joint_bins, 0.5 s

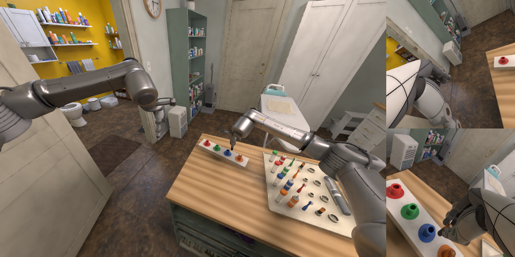R joints 55 56 -49 88 -139 75 -116, 723 -304 128, 3 -2 -100, 92 -38 3, 5, tips 17 39 134, 25 60 135, 7 61 135, -11 46 60. L joints 89 53 -65 101 -113 84 -113, 639 93 337, 0 0 -100, -100 0 0, 104, tips 9 10 133, 25 -112 135, 6 -113 135, -11 -113 131. Torso joints 786. Base. Camera 146 -8 663, 82 -7 -57, -8 -100 0

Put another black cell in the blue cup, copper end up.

131 119 125 118 124 126 128 0 128 128 128 128 128 128 128 128 128 128 128 128 128 128 128 128 128 128 128 255 128 128 128 128 128 128 128 128 128 128 128 128 128 128 128 128
